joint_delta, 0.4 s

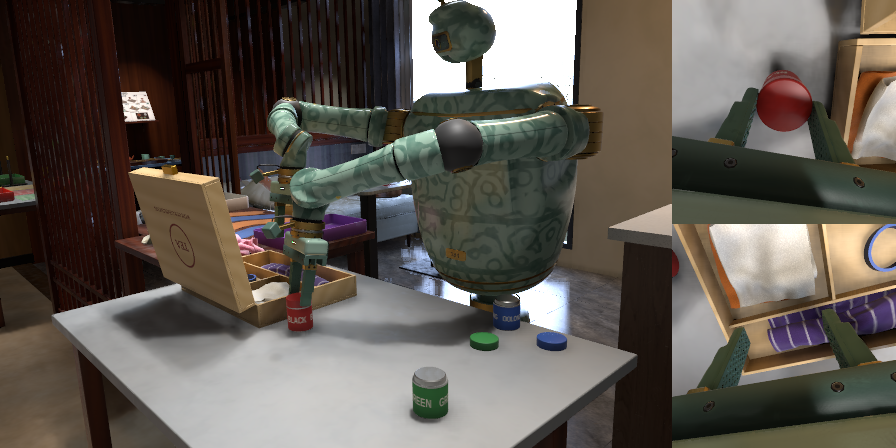R joints 117 51 -113 117 -117 87 -140, 473 -225 149, 14 1 -99, -1 -100 -1, 72. L joints 101 -4 -111 62 -111 79 -148, 576 -46 71, 18 -3 -98, -21 -98 -1, 50. Torso joints 283. Base. Camera 1170 835 437, -61 -77 -21, -78 63 -5

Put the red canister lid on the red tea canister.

L496498499496499497500490 B500500500
